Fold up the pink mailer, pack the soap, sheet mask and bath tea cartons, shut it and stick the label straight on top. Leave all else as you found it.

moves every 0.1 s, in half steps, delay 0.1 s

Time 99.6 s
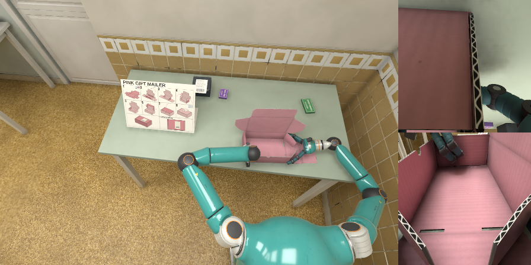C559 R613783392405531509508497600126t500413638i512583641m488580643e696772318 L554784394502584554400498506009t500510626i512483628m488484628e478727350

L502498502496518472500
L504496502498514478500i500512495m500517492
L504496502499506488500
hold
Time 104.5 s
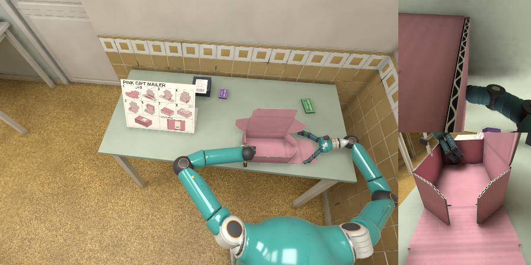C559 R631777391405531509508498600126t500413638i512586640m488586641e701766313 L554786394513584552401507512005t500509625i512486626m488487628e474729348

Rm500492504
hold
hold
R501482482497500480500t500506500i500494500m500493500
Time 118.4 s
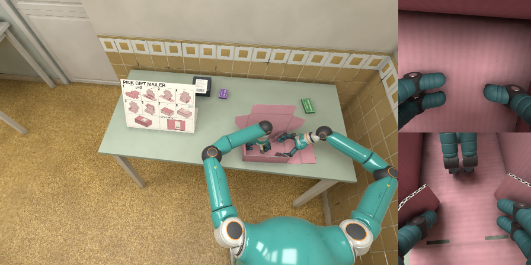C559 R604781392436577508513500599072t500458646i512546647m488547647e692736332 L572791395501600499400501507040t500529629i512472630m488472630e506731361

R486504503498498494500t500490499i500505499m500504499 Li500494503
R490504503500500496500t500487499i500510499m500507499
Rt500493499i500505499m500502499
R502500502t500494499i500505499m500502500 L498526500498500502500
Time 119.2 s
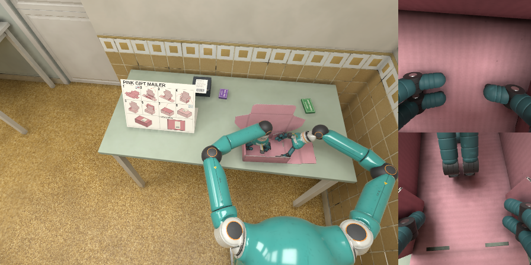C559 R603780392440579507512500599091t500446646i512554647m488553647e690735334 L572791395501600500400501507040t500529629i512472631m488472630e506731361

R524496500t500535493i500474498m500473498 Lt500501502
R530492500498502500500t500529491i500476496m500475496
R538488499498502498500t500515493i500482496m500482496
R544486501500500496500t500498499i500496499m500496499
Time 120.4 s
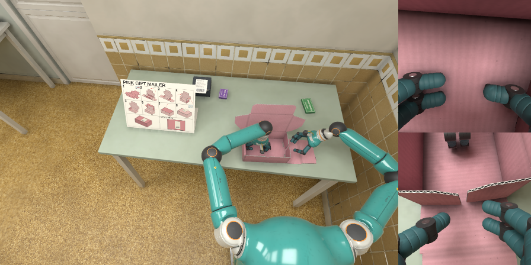C559 R621774391443582508513500599031t500478638i512526643m488526643e697730326 L572791395501600500400501507040t500529630i512472631m488472630e506731361

R512500503508482493500t500484497i500507489m500507489
R520496501515468489500t500490493i500505490m500504490 Li500494503
R528496498521458482500i500503494m500503494 Lt500503502
R534494498526450478500t500503496i500500498m500500498 Lt500503502
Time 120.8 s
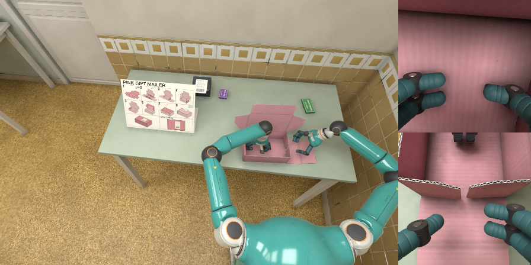C559 R622774391445584506504495600044t500468636i512529635m488529635e697730326 L572791395501600500400501507040t500529630i512472631m488472630e506731361

R538494497526444478500t500503503i500495498m500495498 Lt500503502
R538494497526442478500t500490509i500498499m500498499 Lt500503502
R538496497524442478500t500496503e502488498 Lt500503501
R538500495521442480500t500506494i500498500m500498500e502486494
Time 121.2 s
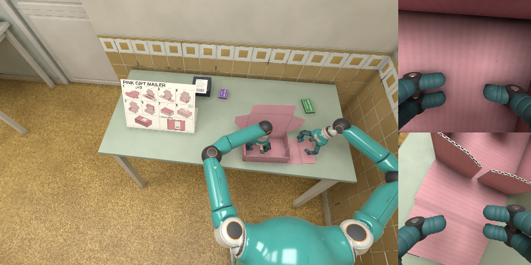C559 R631772389459591505458476588040t500470634i512527630m488527630e697728325 L572791395501600500400501507040t500529630i512472631m488472630e506731361

R538506495517442481500t500518488i500491497m500492497
R540514497515438481500t500502496i500498500m500498500 Lm500489505
R542520497512432479500t500496500i500503501m500503501
R540528495512432477500
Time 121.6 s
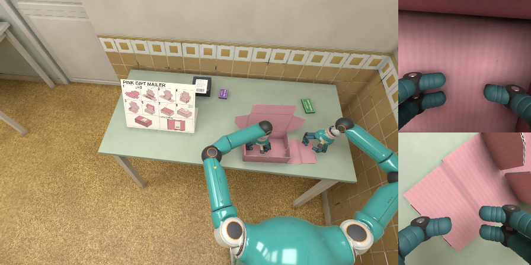C559 R640773388471596503421475556027t500478627i512522629m488523629e698727325 L572791395501600500400501507040t500529629i512472630m488472630e506732361

R532534496511440481500
R526536498507454485500 Lt500503502
R516536501503474492500
R504536502502490496500
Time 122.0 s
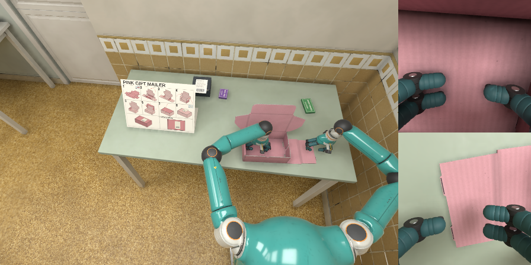C559 R648780386484599501402484514039t500471629i512527631m488527631e698729324 L572791395501600500400501507040t500529629i512472630m488472630e506732361

R498536502e502506498 Lm500488505
R498532502e502504498 Li500493503
hold
R498506502
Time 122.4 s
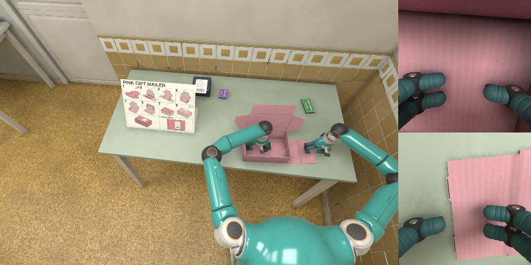C559 R648786386486599501401486509040t500471629i512527631m488528631e699731324 L572791395501600500400501507040t500529629i512472630m488472630e506731361

Lt500504502
R500502504
R502504504
R500508502
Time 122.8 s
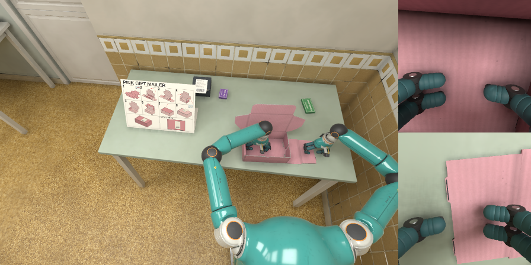C559 R648787386486599501401486509040t500471629i512527631m488528631e699731324 L572791395501600500400501507040t500529629i512472630m488472630e506731361

R500512502
R500514502 Lm500487505
R500514502
R500514502
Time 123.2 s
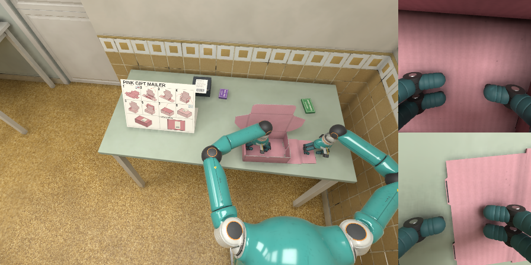C559 R648789386486599501401486509040t500471629i512527631m488528631e699732324 L572791395501600500400501507040t500529629i512472630m488472630e506731361

R500502502
hold
hold
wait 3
Rt500500501
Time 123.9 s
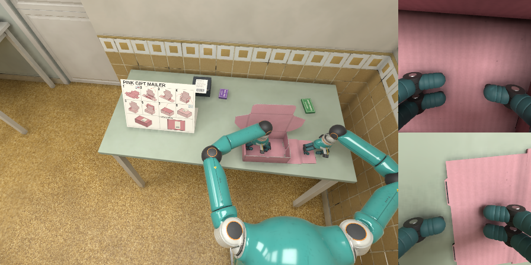C559 R648790386486599501401486509039t500471629i512527631m488528631e699732324 L572791395501600500400501507040t500529629i512472630m488472630e506731361

R500504504
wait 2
Lm500486505
R498506502
R496506502 Lt500505502
R492506503
R488506505 Li500493504
R486506505
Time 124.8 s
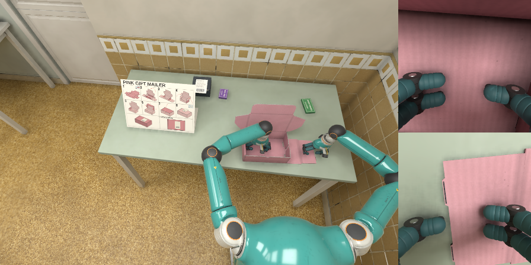C559 R647790386487599501401487509039t500471629i512527631m488528631e698732325 L572791395501600500400501507040t500529629i512472630m488472630e506731361

R488506503
R488506503 Lt500505503
R486506503
R502504502 Lm500487506
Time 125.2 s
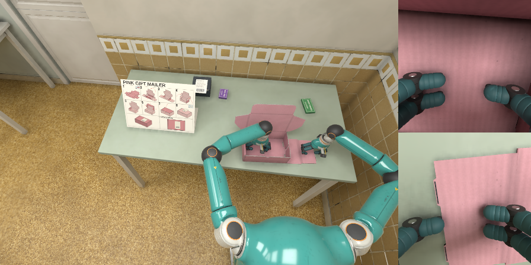C559 R645789387487599501401487510042t500469630i512527631m488528631e697732326 L572791395501600500400501507041t500529629i512472631m488471630e506731361

hold
Rt500502500
Rt500501500
Lm500489505
hold
Li500493503
R496504502
R496500502t500502500
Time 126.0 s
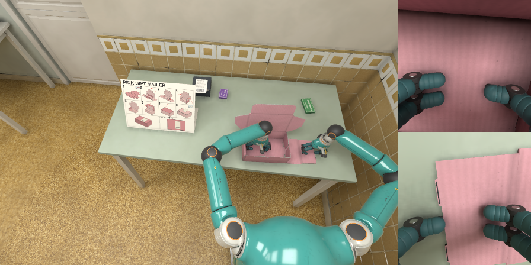C559 R646789386487599501401486509040t500471629i512527631m488528631e698732326 L572791395501600500400501507041t500529630i512472631m488471631e505731361

R496496502 Lm500490505
R496490504
R494482504 Lt500504502
R492476505
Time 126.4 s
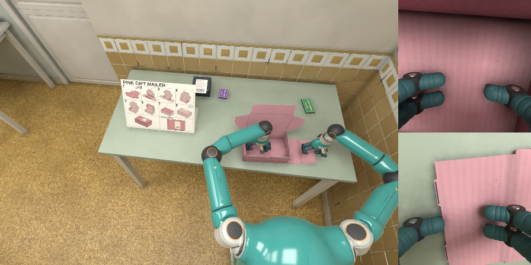C559 R646788386487599501401486509041t500470630i512527631m488528631e697732326 L572791395501600500400501507041t500529630i512472631m488471631e505731361

R490472505
R484470505t500504499 Lm500491506
R478466506
R472464506t500506498
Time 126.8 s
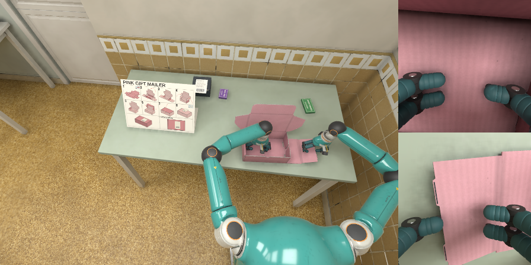C559 R644782386487599501401487510042t500468631i512527631m488528631e697730326 L572791395501600500400501507041t500529630i512472631m488471631e505731361

R464466507
R458470507t500507497 Lm500491505
R454476507t500507497
R462482507t500507498 Li500494503
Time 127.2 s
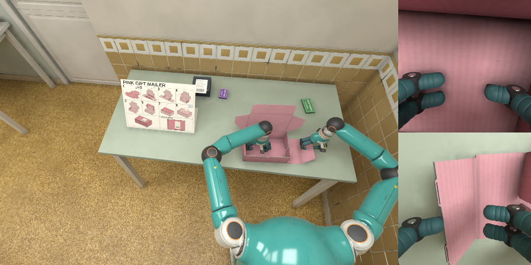C559 R639774387487599501401487510041t500469629i512527631m488528631e693728330 L573791395501600500400501507041t500530630i512471631m488471631e505731361

R488484505t500505500 Lt500503502
R508486503t500501501
R510492503t500497502
Rt500496501 Li500495502
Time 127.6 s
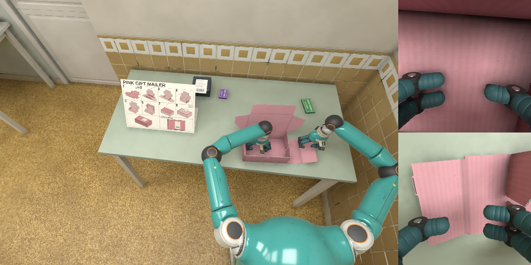C559 R635770387486599501401486509035t500475628i512528631m488528631e691726332 L573791395501600500400501507042t500530630i512471631m488471631e505731361

Lt500502501
Lm500492505
R510506501
R534520500e523500480 Li500496502
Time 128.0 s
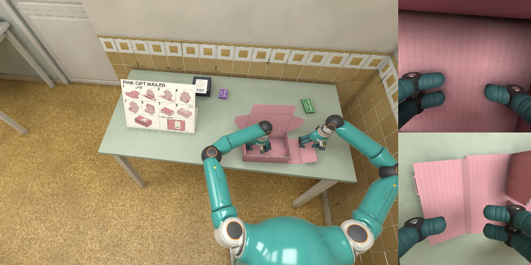C559 R635770387486599501401486509039t500472629i512528631m488528631e691726331 L573791395501600500400501507042t500530629i512471631m488471631e505731361

R552538498e530504470
R550552496
R538560497
R522562500
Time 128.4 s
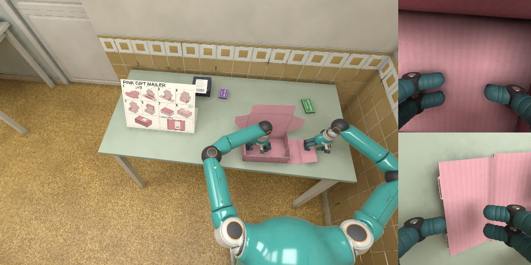C559 R645779386486599501401486509039t500471629i512528631m488528631e697728326 L573791395501600500400501507042t500530629i512471631m488471631e505731361

R506554504 Lt500501501
R486536505 Li500497502
R474516506
R468502504 Lm500493505
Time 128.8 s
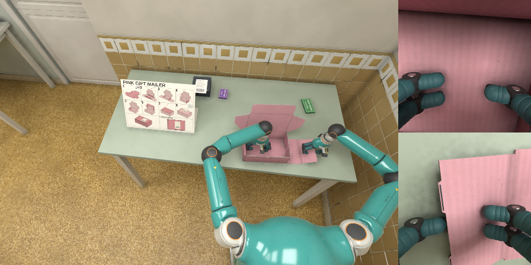C559 R645788387486599501401486509039t500471629i512528631m488528631e698732325 L573791395501600500400501507042t500530629i512471631m488471631e505731361

R470488504503500508500
R480466505504500522500
R490448505503500536500 Lt500500501
R490438503503500544500
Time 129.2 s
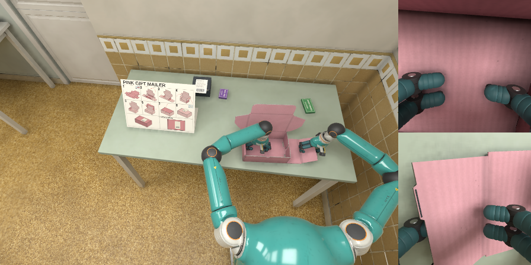C559 R640784387479598503403479509039t500471629i512528631m488528631e697732326 L573791395501600500400501507041t500530629i512471631m488471631e505731361

R484432505503500544500t500500501e522492470
R474430506503500540500e513490481 Li500498503
R462432507503500538500e505496492 Li500498502
R454440507503500536500e502504498
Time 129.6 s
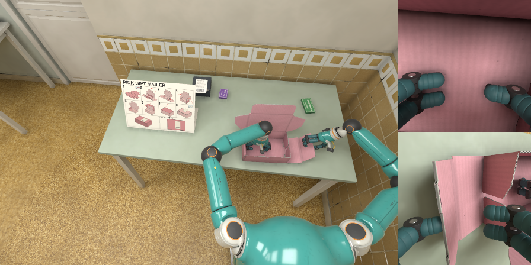C559 R634767387446584505416446508040t500470630i512528631m488528631e702731320 L573791395501600500400501507041t500530629i512471631m488471631e505732361

R446448508503500536500t500501499e496508506 Lm500493504
R439454511503500536500e495512508
R429464511502500534500 Lt500499500
R419482510502498528500 Li500499502m500494504
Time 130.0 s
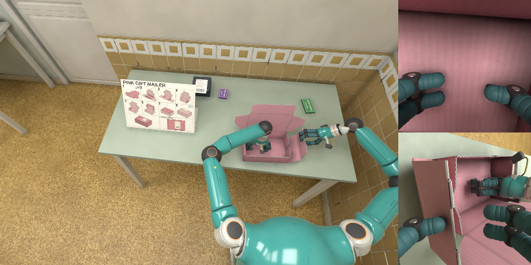C559 R622755389426567507434425506040t500471630i512528631m488528631e701732321 L573791395501600500400501507041t500530629i512471631m488471631e505731361

R415494510502500522500
R413500510501500516500e474518532
R434500509501500512500
R484494503
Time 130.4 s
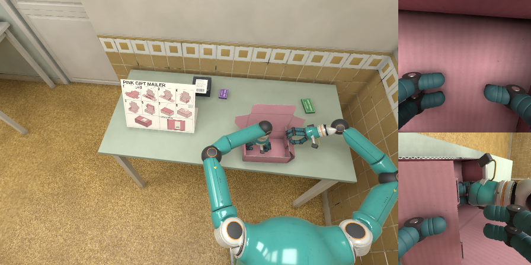C559 R603753390417555507445416505039t500471629i512528631m488528631e696737327 L573791395502600500400502507041t500529629i512471630m488471630e505732361

R540488499 Lm500494505
R592486495
R604486494e540486447
R560492498 Li500499502
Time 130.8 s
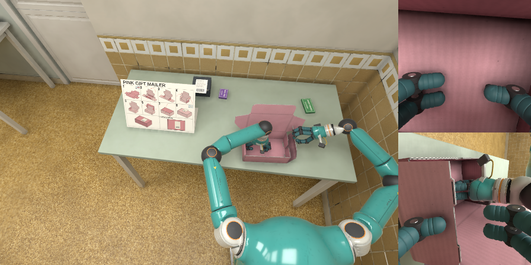C559 R615749389416553508447415505039t500471629i512528631m488528631e699737324 L573791395502600500400502507041t500529629i512471630m488472630e505732361

R516500501 Lt500499501i500499502
hold
R498502504500500500500 L496526498
R518502503 Li500500502
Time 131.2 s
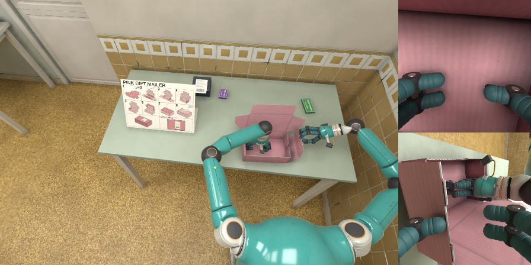C559 R619749389416553508447415505039t500471629i512528631m488528631e702735320 L573791395502600500400502507040t500529629i512471630m488472630e505732361

R566506497
R604516492
R612530492
R592550493e519504464
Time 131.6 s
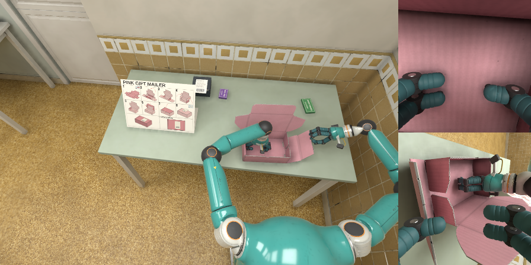C559 R635751387416553508447415505039t500471629i512528631m488528631e706735314 L573791395502600500400502507040t500529629i512471631m488472630e505732361

R558578496500500504500e514516475 Lm500494505
R526594500e507530487
R502584502498500504500e502532496
R474560506500500506500 Lt500500501
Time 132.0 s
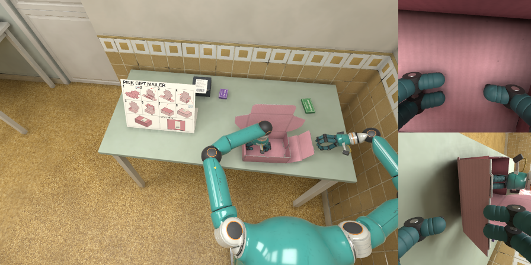C559 R646767386414551508449414504039t500471629i512528631m488528631e709739308 L573791395502600500400502507040t500529629i512471631m488472631e505732361

R432538509500500504500
R407518511
R407506511500500500500 Li500500502
R419500510e482506529
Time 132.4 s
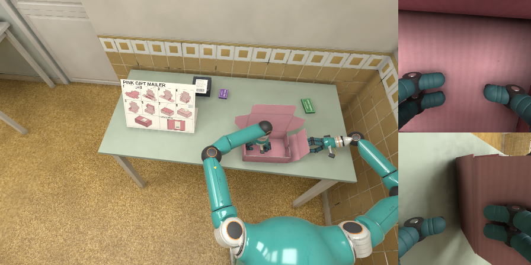C559 R631774388413549508451413504039t500471629i512528631m488528631e707745312 L573791395502600500400502507040t500529629i512472631m488472631e505732361

R430496509e484500525
R440492508e482500527 Li500501502
R444490508500500496500e482496527
R450486508499500492500e482488527
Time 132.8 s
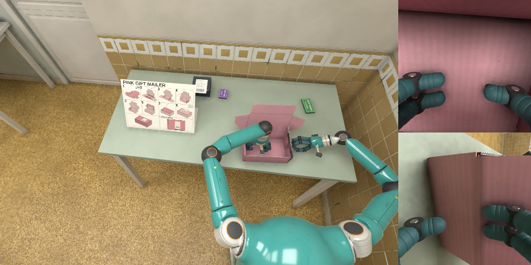C559 R616773389413549508451413504039t500471629i512527631m488528630e703746318 L573791395502600500400502507040t500529629i512472631m488472631e505731361

R462488507497500486500i500501500m500501500
R472494504496500478500m500502501
R482502501495500464500i500502501
R488508503494500452500
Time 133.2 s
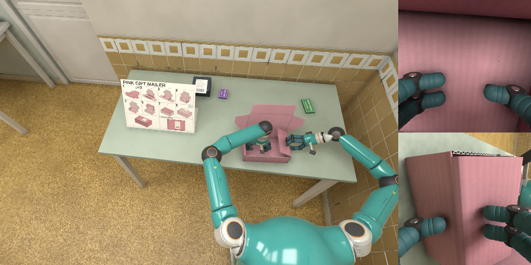C559 R609770390421560507440420505039t500471629i512527630m488527630e699742324 L573791395502600500400502507040t500529629i512472631m488472631e505731361

R490510505494500448500
R492514505494500450500i500502502m500502502 Lm500494504
R494520504496500450500e449458544
R496526504496500450500e449462540
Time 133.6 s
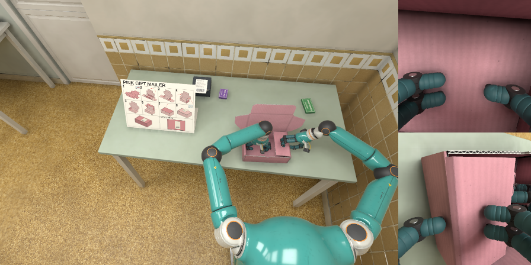C559 R607772390447585505415447507040t500471629i512528631m488528630e691733333 L573791395502600500400502507040t500529629i512472631m488472631e505731361

R498530502495500456500 Li500500501
R498532502495500464500
R500530504498500472500i500499500m500499500 Lm500494504
R500524504499500480500
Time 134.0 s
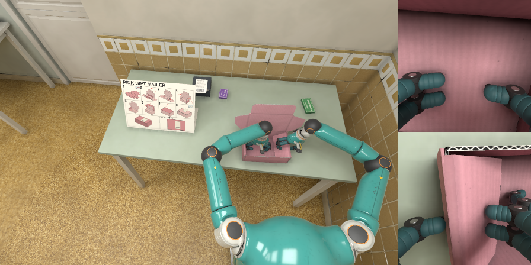C559 R607778390475597502404475508042t500471629i512530631m488530631e680727340 L573791395502600500400502507040t500529629i512472631m488472630e505731361

R500514502
Ri500498500
R502504502m500498500
hold
